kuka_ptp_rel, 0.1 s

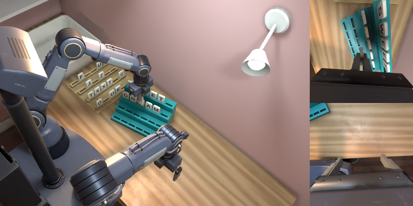R joints 4 -15 -7 126 -24 67 -3, 261 -321 281, 0 0 -100, 0 -100 0, 110. L joints -32 47 -9 85 -13 58 118, 490 11 194, 0 0 -100, 100 -9 0, 7. Torso joints 528. Base. Camera -168 -573 1342, 48 36 -80, 66 -75 6

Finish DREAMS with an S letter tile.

L: PTP_REL {A1 -1.47, A2 3.85, A3 -0.89, A4 -6.44, A5 1.90, A6 2.77, A7 4.78}
L: GRIP(0.1)
